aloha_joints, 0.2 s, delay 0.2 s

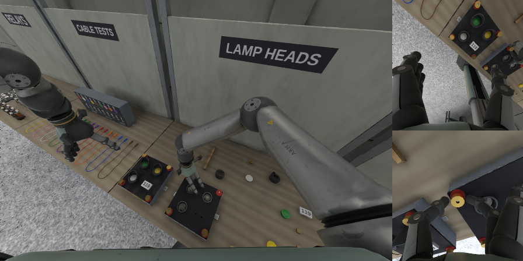R joints 90 -6 -129 84 -52 3 -39, 459 45 83, 0 0 -100, -76 -65 0, 31, tips 0 -26 145, 23 99 132, 0 24 147, -23 100 131. L joints 149 63 -142 121 -81 22 -122, 425 381 390, -1 0 -100, 17 -98 0, 126, tips 0 76 145, 23 -74 147, 0 -74 147, -23 -74 147. Torso joints 924. Base. Camera 136 2 801, 69 -1 -73, -1 -100 0
[2.602, 1.098, -2.479, 2.108, -1.415, 0.381, -2.128, 1.00, 0.000, 0.076, 0.145, 0.023, -0.074, 0.147, 0.000, -0.074, 0.147, -0.023, -0.074, 0.147, 1.564, -0.099, -2.243, 1.467, -0.903, 0.053, -0.686, 0.25, 0.000, -0.026, 0.145, 0.023, 0.099, 0.132, 0.000, 0.024, 0.147, -0.023, 0.100, 0.131, 0.924, 0.000, 0.000, 0.000]

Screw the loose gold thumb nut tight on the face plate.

[2.605, 1.097, -2.478, 2.108, -1.417, 0.384, -2.128, 1.00, 0.000, 0.076, 0.145, 0.023, -0.074, 0.147, 0.000, -0.074, 0.147, -0.023, -0.074, 0.147, 1.566, -0.097, -2.240, 1.472, -0.907, 0.053, -1.549, 0.25, 0.000, -0.025, 0.145, 0.023, 0.103, 0.128, 0.000, 0.024, 0.147, -0.023, 0.104, 0.128, 0.923, 0.000, 0.000, 0.000]
